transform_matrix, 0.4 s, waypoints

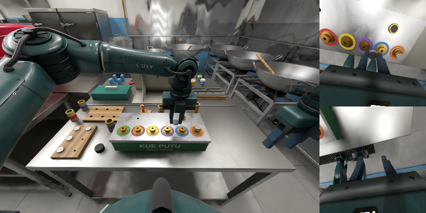R 296 -341 195, -1 0 -100, 0 -100 0, 50. L 418 -59 161, 0 1 -100, 0 -100 -1, 25. Base. Head 1 38. Camera 116 1 468, 79 1 -62, 1 -100 0
right matrix: 1.000 0.000 -0.005 0.296 0.000 -1.000 -0.001 -0.341 -0.005 0.001 -1.000 0.195; gripper: 0.050
left matrix: 1.000 0.000 0.004 0.418 0.000 -1.000 0.011 -0.059 0.004 -0.011 -1.000 0.161; gripper: 0.025
base: 0.000 0.000 0.000
head: 0.013 0.664

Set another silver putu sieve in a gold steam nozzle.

right matrix: 1.000 0.001 -0.005 0.296 0.001 -1.000 0.000 -0.341 -0.005 0.000 -1.000 0.195
left matrix: 1.000 0.000 0.008 0.419 0.000 -1.000 0.006 -0.092 0.008 -0.006 -1.000 0.150; gripper: 0.000
